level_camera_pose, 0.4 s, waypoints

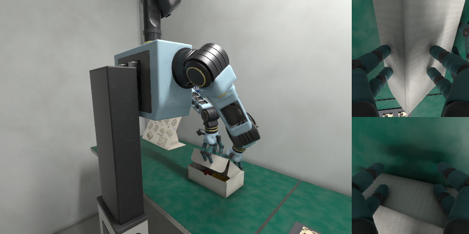R 284 473 924, -25 93 28, 62 38 -69, 70, tips 18 -43 131, 19 43 131, -19 44 131, -19 -43 131. L 178 364 836, 9 99 8, 75 -12 65, 51, tips 19 34 131, 19 -34 131, -19 -35 131, -19 34 131. Base. Camera 1337, 0 19 98, 100 2 0
R571618481475593528562538431070t500500500i500500500m500500500r500500500 L545591459509599508575488565051t500500500i500500500m500500500r500500500 B500500500

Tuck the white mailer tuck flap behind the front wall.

R571618481475593528561538431070r500499500 L545599458520596519572472564036i500505499m500501500
